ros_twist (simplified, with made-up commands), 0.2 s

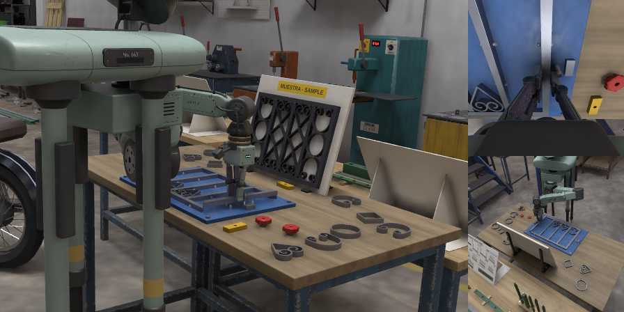R 544 -16 886, 0 0 -100, -25 -97 0, 14. Base. Camera -737 -1017 1359, 76 61 -22, 63 -78 4

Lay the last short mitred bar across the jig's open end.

twist: {linear: {x: 0.003, y: 0.006, z: -0.020}, angular: {x: 0.00, y: 0.00, z: 0.00}}
gripper: {position: 0.000}
cmd_vel: {linear: {x: 0.000, y: 0.000}, angular: {z: 0.00}}
